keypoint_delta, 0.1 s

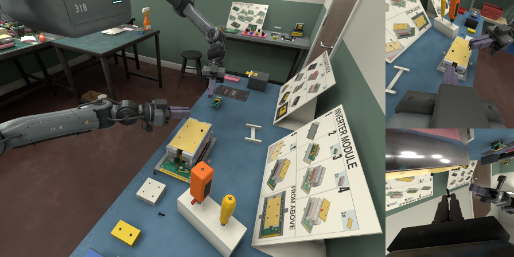R -8 419 576, 95 16 26, -27 0 96, 8. L 91 408 697, -14 50 -85, -99 0 16, 0. Base. Camera 584, 3 65 76, 100 -4 0

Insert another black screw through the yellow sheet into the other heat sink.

R501527500499500505501500496 L500500500496500501505500499 B500500500
